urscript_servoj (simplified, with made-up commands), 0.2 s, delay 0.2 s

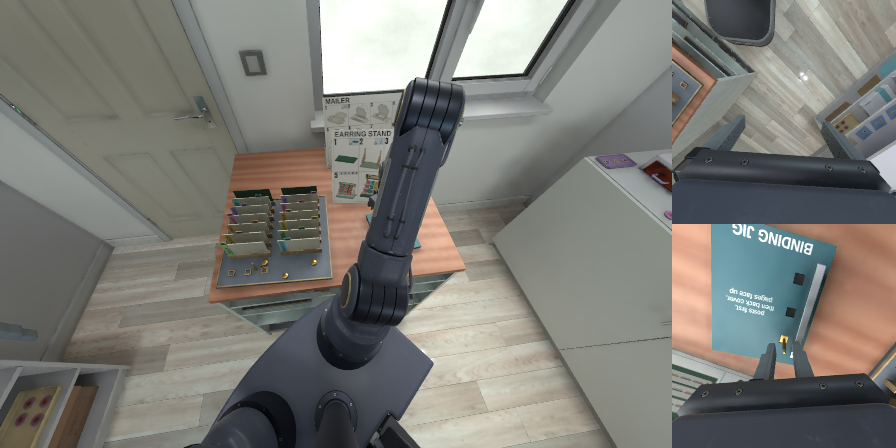R joints 48 26 -14 107 -7 30 -40, 253 -537 59, 0 0 -100, 25 97 0, 22. L joints 3 19 -9 82 -17 75 -8, 471 357 301, 0 0 -100, 0 100 0, 110. Torso joints 574. Base. Head -46 56. Camera 22 -52 756, 39 -40 -83, -72 -69 0
right: servoj([0.8453, 0.4554, -0.2416, 1.8675, -0.1226, 0.5296, -0.7033])
right: rq_move(203)
left: servoj([0.0603, 0.3329, -0.1526, 1.4342, -0.3029, 1.3172, -0.1353])
left: rq_move(0)
set_torso([0.574])
set_base([0.000, 0.000, 0.0000])
set_head([-0.8030, 0.9752])

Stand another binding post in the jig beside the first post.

right: servoj([0.7259, 0.3398, -0.2854, 1.9682, -0.1743, 0.5610, -0.5741])
set_base([0.000, 0.000, 0.0005])
set_head([-0.8020, 0.9749])
